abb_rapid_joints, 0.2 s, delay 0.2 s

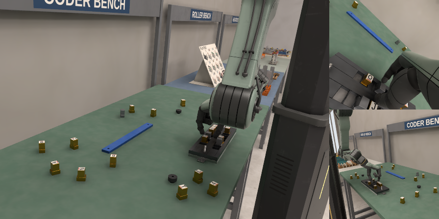R joints 68 -35 133 39 -89 -86, 258 -89 906, 7 -8 -99, 95 32 4, 19, tips 20 28 149, 20 80 151, 8 52 88, -13 48 78. Torso joints 765. Base. Camera -369 796 1323, 67 -68 -31, -69 -72 9
MoveAbsJ [67.6,-35.4,132.8,38.7,-88.6,-85.8], vmax, fine, tool0;
g_MoveTo 18.8;
Set_thumb [19.7,28.0,148.8];
Set_index [20.4,79.8,150.7];
Set_middle [8.1,52.1,88.0];
Set_ring [-13.3,48.1,78.0];
Set_torso [764.6];
Set_base [0.0,0.0,0.0];

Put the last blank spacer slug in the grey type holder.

MoveAbsJ [66.2,-29.3,135.1,39.9,-98.5,-84.7], vmax, fine, tool0;
g_MoveTo 15.3;
Set_thumb [19.4,32.2,148.8];
Set_index [20.4,79.9,149.7];
Set_middle [8.1,52.6,89.4];
Set_ring [-13.3,48.3,78.9];
